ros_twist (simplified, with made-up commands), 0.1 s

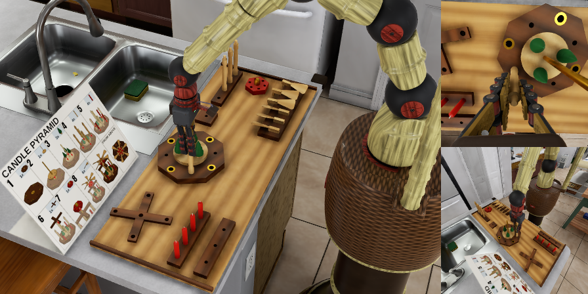R 608 98 143, -2 0 -100, 1 -100 0, 15. Base. Camera 94 1247 1385, 24 -67 -70, -94 -34 0

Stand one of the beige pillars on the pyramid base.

twist: {linear: {x: -0.002, y: -0.005, z: 0.001}, angular: {x: -0.02, y: -0.03, z: -0.08}}
gripper: {position: 0.028}
cmd_vel: {linear: {x: 0.000, y: 0.000}, angular: {z: 0.00}}
